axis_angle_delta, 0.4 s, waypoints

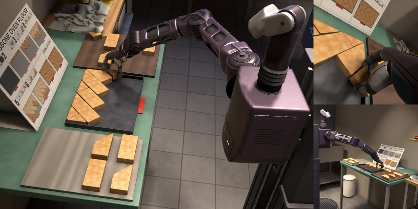R 466 -569 843, 2 1 -100, 84 -55 1, 39, tips 13 13 105, 21 65 106, 5 64 105, -9 36 47, -18 35 43. Base. Camera 397 815 1876, -7 -75 -65, -100 2 8

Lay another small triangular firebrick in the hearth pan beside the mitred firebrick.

position: 0.0 -0.1 -0.6; rotation: -0.54 -0.84 -0.03 10.3; gripper: 2.5; thumb: 0.0 0.8 -0.1; index: -0.1 -0.3 -0.1; middle: 0.1 -0.3 -0.1; ring: 0.0 0.0 0.1; little: 0.0 0.0 0.1
base: 0.0 0.0 0.0
